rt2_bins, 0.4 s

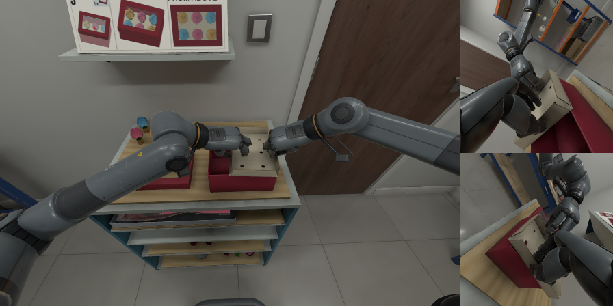R 519 -158 130, 42 6 -91, -2 100 5, 0, tips 17 39 123, 24 51 125, 6 50 123, -14 43 56. L 511 -34 143, 41 -28 -87, -2 95 -32, 29, tips 16 -23 124, 25 -68 125, 6 -68 125, -13 -40 67. Base. Head -2 45. Camera 131 -3 523, 71 -2 -71, -3 -100 0

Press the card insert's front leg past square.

0 128 128 128 128 128 128 255 128 128 128 128 128 128 128 128 128 128 128 128 128 117 129 99 126 129 213 128 126 127 128 128 128 128 128 128 128 128 128 128 128 128 128 128
